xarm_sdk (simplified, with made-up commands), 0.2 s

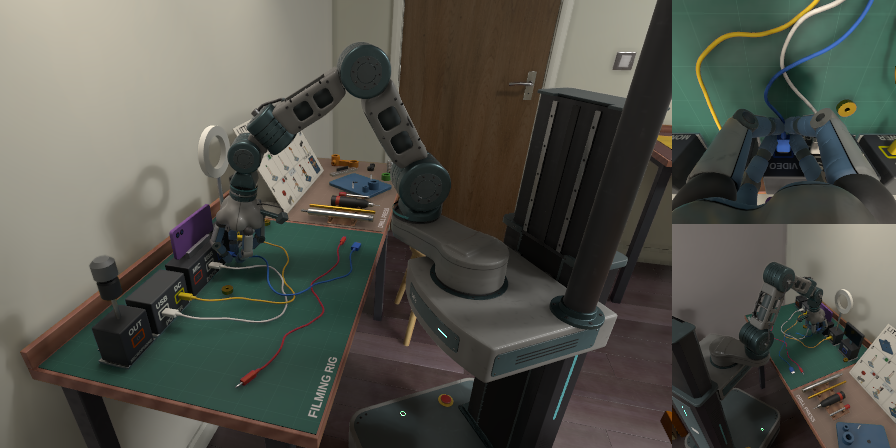R 504 -285 846, 16 -11 -98, 97 21 14, 14, tips 0 -10 154, 12 0 154, 0 22 158, -24 0 159. Base. Camera 552 588 1361, -29 -84 -46, -95 32 0
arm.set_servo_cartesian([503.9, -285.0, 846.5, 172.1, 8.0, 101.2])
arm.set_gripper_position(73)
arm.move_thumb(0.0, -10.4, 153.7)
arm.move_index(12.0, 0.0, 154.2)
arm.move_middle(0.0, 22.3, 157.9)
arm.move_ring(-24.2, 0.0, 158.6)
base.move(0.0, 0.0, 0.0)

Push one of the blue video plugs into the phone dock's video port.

arm.set_servo_cartesian([507.2, -287.3, 846.9, 171.7, 8.2, 101.0])
arm.set_gripper_position(0)
arm.move_thumb(0.0, -1.6, 148.4)
arm.move_index(-5.1, 0.0, 143.4)
arm.move_middle(0.0, -4.7, 143.1)
arm.move_ring(5.3, 0.0, 142.8)
base.move(0.1, 0.0, 0.0)
